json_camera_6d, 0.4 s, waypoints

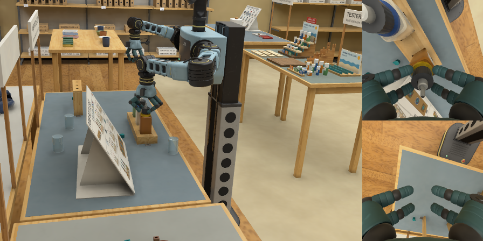R -264 -329 2324, -5 93 35, 50 33 -80, 28, tips 19 -22 109, 19 22 109, -19 22 109, -19 -22 109. L -154 -31 1775, -5 93 35, 95 16 -27, 29, tips 19 23 108, 19 -23 109, -19 -23 109, -19 22 109. Base. Camera 728, 5 -93 -35
{"right": {"position": [-0.264, -0.329, 2.324], "rotation": [0.862, -0.139, 0.487, 0.504, 0.328, -0.799], "gripper": 0.028, "thumb": [0.019, -0.022, 0.109], "index": [0.019, 0.022, 0.109], "middle": [-0.019, 0.022, 0.109], "ring": [-0.019, -0.022, 0.109]}, "left": {"position": [-0.154, -0.031, 1.775], "rotation": [0.311, -0.320, 0.895, 0.949, 0.156, -0.274], "gripper": 0.029, "thumb": [0.019, 0.023, 0.108], "index": [0.019, -0.023, 0.109], "middle": [-0.019, -0.023, 0.109], "ring": [-0.019, 0.022, 0.109]}, "base": [0.000, 0.000, 0.000]}

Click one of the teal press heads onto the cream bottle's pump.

{"right": {"position": [-0.264, -0.329, 2.325], "rotation": [0.861, -0.139, 0.489, 0.506, 0.330, -0.797], "gripper": 0.027, "thumb": [0.019, -0.023, 0.108], "index": [0.019, 0.022, 0.109], "middle": [-0.019, 0.022, 0.108], "ring": [-0.019, -0.022, 0.109]}, "left": {"position": [-0.156, -0.069, 1.761], "rotation": [0.311, -0.320, 0.895, 0.949, 0.156, -0.274], "gripper": 0.029, "thumb": [0.019, 0.023, 0.108], "index": [0.019, -0.023, 0.109], "middle": [-0.019, -0.023, 0.109], "ring": [-0.019, 0.022, 0.108]}, "base": [0.000, 0.000, 0.000]}
